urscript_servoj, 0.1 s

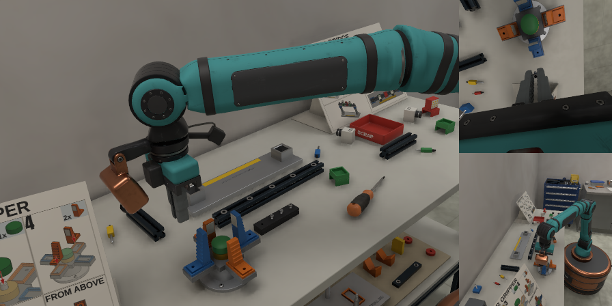R joints -61 20 71 0 88 -28, 454 699 186, 1 0 -100, -100 1 -1, 8. Camera -116 944 620, 75 -47 -47, -57 -81 -9
servoj([-1.0591, 0.3536, 1.2418, -0.0073, 1.5412, -0.4968])
rq_move(237)

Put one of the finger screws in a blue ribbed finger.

servoj([-1.0633, 0.3506, 1.3786, 0.0003, 1.4128, -0.5365])
rq_move(255)
